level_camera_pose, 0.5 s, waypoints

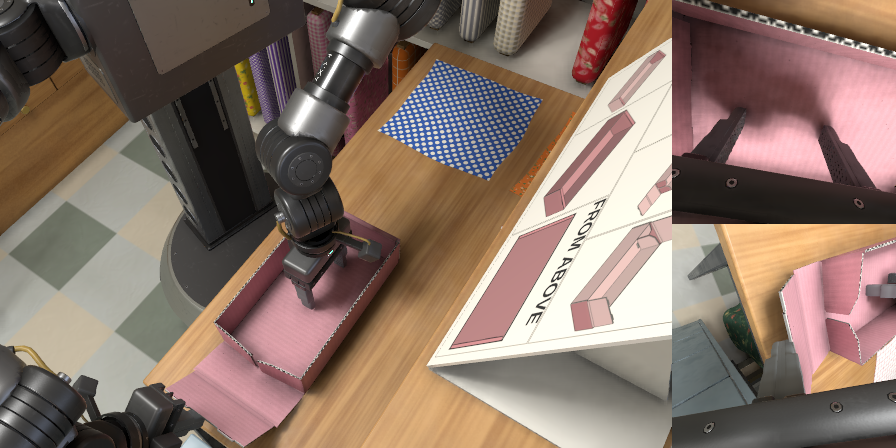R -257 830 253, 37 82 43, 46 -57 68, 0. L -86 873 483, 1 100 0, -56 0 -83, 78. Base. Camera 887, -6 83 56, 100 8 0
R436707313537582543546443568000 L478718371501600500444500417078 B500500500

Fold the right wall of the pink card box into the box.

R441701317529586542548449571000 L479721371500600500444500417081
